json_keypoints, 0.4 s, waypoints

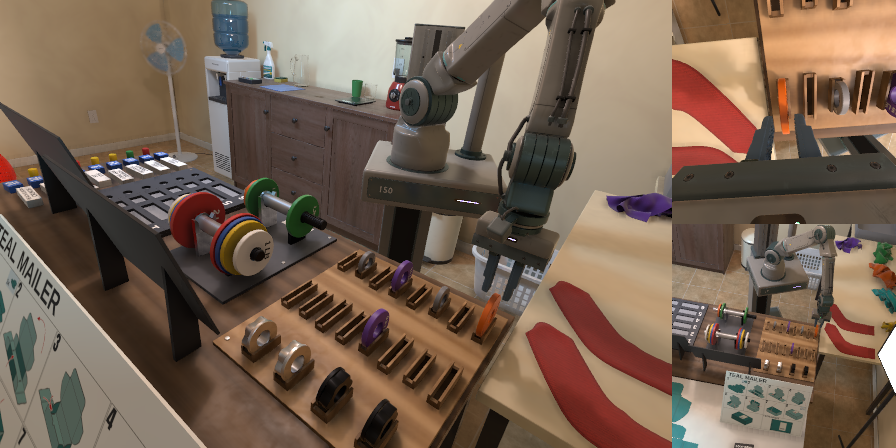R 494 159 100, -1 1 -100, -45 -89 0, 24. Base. Camera 1057 -20 471, -87 -16 -47, -22 97 7
{"arm": {"points": [495.9, 157.9, 219.6, 504.2, 178.2, 99.6, 484.4, 139.1, 99.6]}, "base": [0.0, 0.0, 0.000]}

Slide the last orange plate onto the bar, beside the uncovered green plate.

{"arm": {"points": [497.0, 157.3, 196.0, 505.3, 177.7, 76.1, 485.6, 138.6, 76.0]}, "base": [0.1, 0.0, 0.000]}
